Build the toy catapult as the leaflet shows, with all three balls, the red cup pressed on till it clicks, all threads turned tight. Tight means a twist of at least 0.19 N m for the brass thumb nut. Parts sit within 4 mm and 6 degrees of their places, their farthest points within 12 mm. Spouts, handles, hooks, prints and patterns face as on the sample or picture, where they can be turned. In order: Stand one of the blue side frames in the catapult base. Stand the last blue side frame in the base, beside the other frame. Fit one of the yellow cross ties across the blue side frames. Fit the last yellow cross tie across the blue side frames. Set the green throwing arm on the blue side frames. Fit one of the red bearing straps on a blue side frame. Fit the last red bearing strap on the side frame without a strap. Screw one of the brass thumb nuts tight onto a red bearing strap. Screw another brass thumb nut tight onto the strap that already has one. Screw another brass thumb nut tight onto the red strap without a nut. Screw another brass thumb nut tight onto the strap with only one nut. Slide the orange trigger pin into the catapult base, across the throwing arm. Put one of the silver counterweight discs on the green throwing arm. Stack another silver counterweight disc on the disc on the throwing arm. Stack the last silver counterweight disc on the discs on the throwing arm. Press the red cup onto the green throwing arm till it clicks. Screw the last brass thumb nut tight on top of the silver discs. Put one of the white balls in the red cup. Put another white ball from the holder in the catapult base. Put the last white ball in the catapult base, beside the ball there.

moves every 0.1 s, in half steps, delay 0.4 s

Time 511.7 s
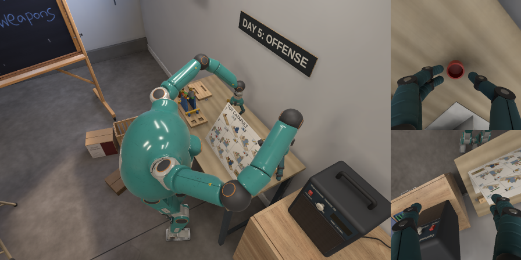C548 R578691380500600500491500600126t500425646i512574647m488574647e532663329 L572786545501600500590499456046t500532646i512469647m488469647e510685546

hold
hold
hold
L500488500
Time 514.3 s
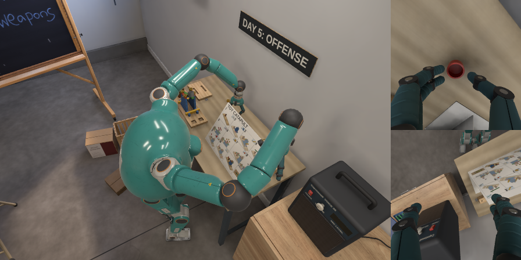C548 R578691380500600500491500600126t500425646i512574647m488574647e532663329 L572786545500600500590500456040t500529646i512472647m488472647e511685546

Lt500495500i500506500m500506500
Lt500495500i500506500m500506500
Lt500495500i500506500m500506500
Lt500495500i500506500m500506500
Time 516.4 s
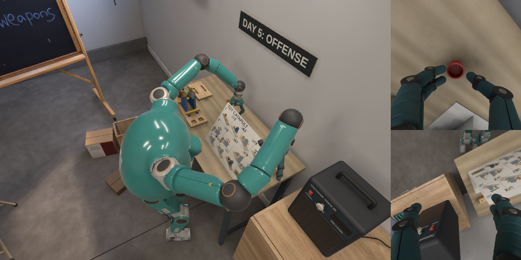C548 R578691380500600500491500600126t500425646i512574647m488574647e532663329 L572786545501600500590499456041t500530646i512472647m488472647e511685546

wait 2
L500496500
L502488500
L502480500
L502478500500500502500
L502482500
L502490500
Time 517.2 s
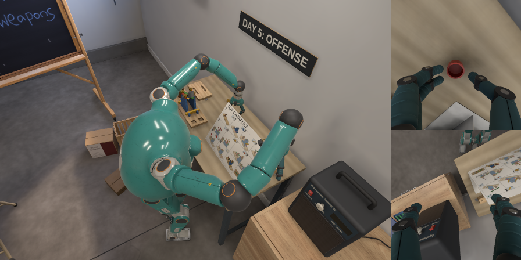C548 R578691380500600500491500600126t500425646i512574647m488574647e532663329 L572786545501600500590499456046t500532646i512469647m488469647e511685546

hold
hold
L500486500
L500478500
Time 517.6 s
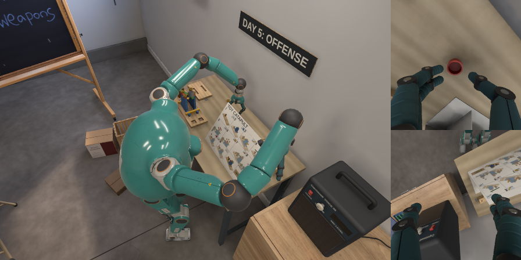C548 R578691380500600500491500600126t500425646i512574647m488574647e532663329 L573782545500600500590500456046t500532646i512469647m488469647e510683546

L500494500
L500518500
L500520500
hold
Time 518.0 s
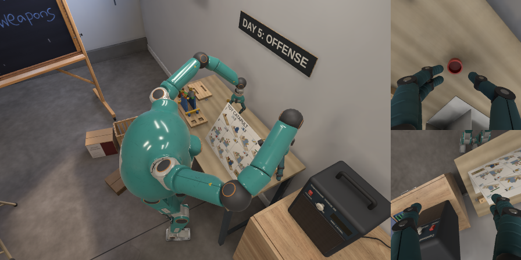C548 R578691380500600500491500600126t500425646i512574647m488574647e532663329 L573780545500600500590500456046t500532646i512469647m488469647e510682546

hold
hold
L500514500
L500526500
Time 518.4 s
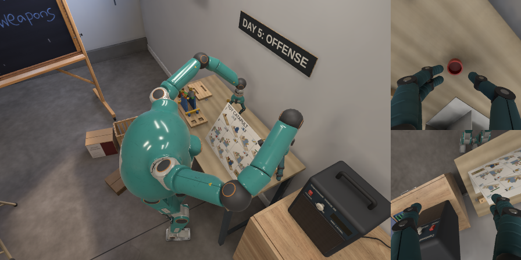C548 R578692380500600500491500600126t500425646i512574647m488574647e532663329 L573782545500600500590500456046t500532646i512469647m488469647e510683546

L500522500
L500508500
hold
hold
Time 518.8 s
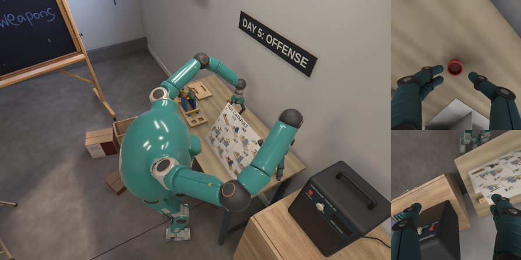C548 R578691380500600500491500600126t500425646i512574647m488574647e532663329 L573784545500600500590500456046t500532646i512469647m488469647e510683546

hold
L498504500t500496500i500504500m500504500
L498504500500500498500t500495500i500505500m500505500
Lt500495500i500505500m500505500
Lt500495500i500505500m500505500
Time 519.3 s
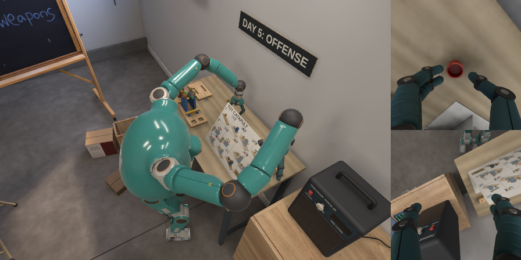C548 R578691380500600500491500600126t500425646i512574647m488574647e532663329 L573785545500600500590500456046t500532646i512469647m488469647e511684545

Lt500495500i500505500m500505500
Lt500495500i500505500m500505500
Lt500495500i500505500m500505500
Lt500495500i500505500m500505500
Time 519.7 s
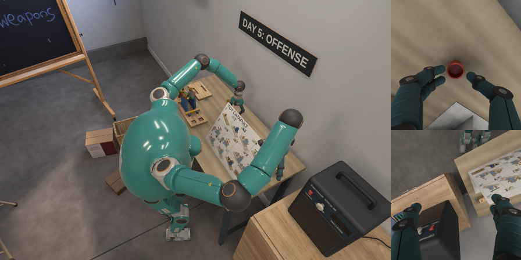C548 R578691380500600500491500600126t500425646i512574647m488574647e532663329 L573786545501600500590499456038t500528646i512473647m488473647e511684546

Lt500495500i500505500m500505500
Lt500495500i500505500m500505500
Lt500495500i500505500m500505500
L500502500t500495500i500505500m500505500
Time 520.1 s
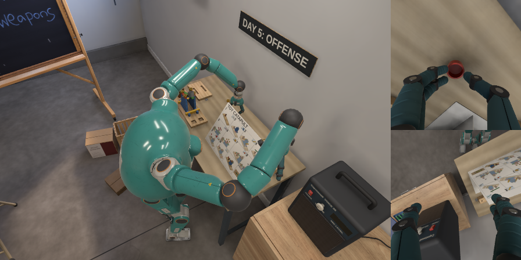C548 R578691380500600500491500600126t500425646i512574647m488574647e532663329 L573786545501600500590499456026t500522646i512479647m488479647e511684546

Lt500495500i500505500m500505500
L498502500t500495500i500505500m500505500
Lt500495500i500506500m500506500
Lt500495500i500506500m500506500
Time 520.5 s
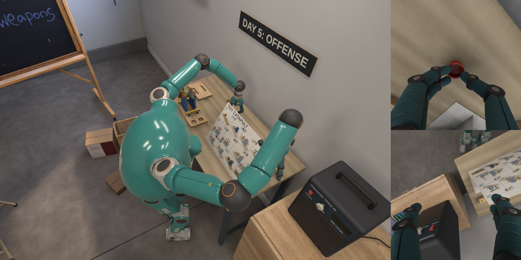C548 R578691380500600500491500600126t500425646i512574647m488574647e532663329 L573786545501600500590499456014t500516646i512484647m488484647e511684546

Lt500495500i500506500m500506500
Lt500496499i500503499m500503499
Lt500499499i500500499m500500499
Lt500510500i500490500m500490500
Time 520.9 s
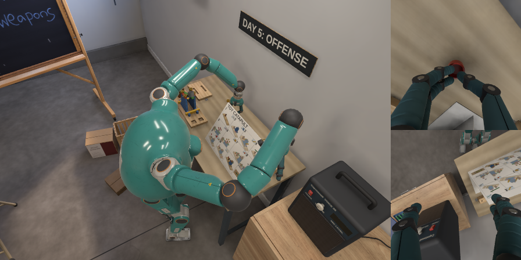C548 R578691380500600500491500600126t500425646i512574647m488574647e532663329 L572786545501600500590499456003t500510646i512490647m488490647e511684546

Lt500521501i500479501m500479501
Lt500524500i500476500m500476500
hold
hold
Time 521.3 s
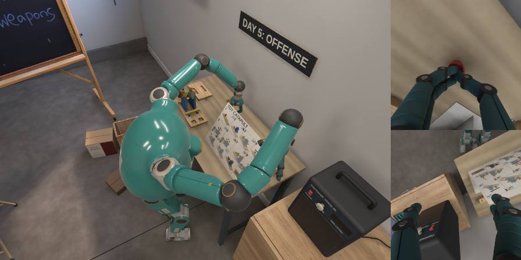C548 R578691380500600500491500600126t500425646i512574647m488574647e532663329 L572786545501600500590499456000t500506645i512495646m488495646e511684546

hold
Li500499500m500499500
hold
hold
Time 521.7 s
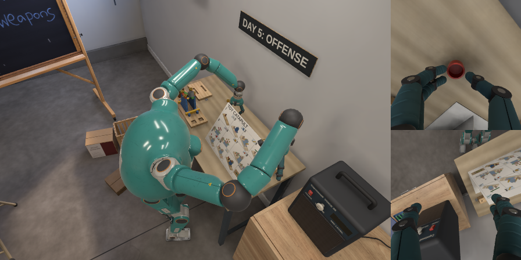C548 R578691380500600500491500600126t500425646i512574647m488574647e532663329 L572786545501600500590499456039t500529645i512473647m488473647e511684546

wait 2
L502496500
L502486500
L504478500
L504478500500500502500
L502484500
L500492500
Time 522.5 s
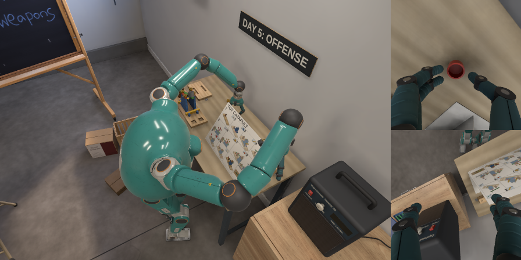C548 R578691380500600500491500600126t500425646i512574647m488574647e532663329 L572786545501600500590499456045t500532645i512469646m488469646e511684546

hold
hold
hold
L500498500
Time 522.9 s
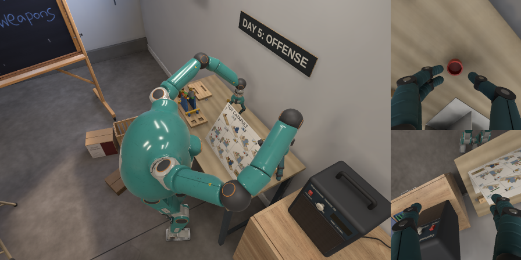C548 R578691380500600500491500600126t500425646i512574647m488574647e532663329 L573782545500600500590500456045t500532645i512469646m488469646e510683545

L500496504
L499492510502498498500
L496486518502496496500
L494482521502494496500
L493478527502492498500
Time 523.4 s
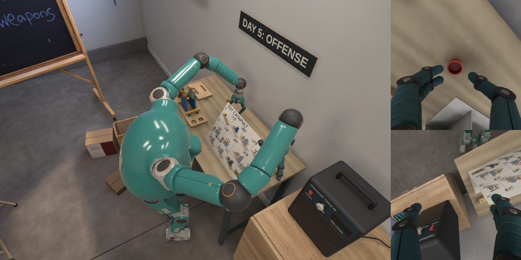C548 R578691380500600500491500600126t500425646i512574647m488574647e532663329 L573781545500600500590500456045t500532645i512469646m488469646e510682546

L491474531502492496500e479482510
L486472535500490496500e473478511
L484470539501488494500e470478513
L482470540501486494500e468480515
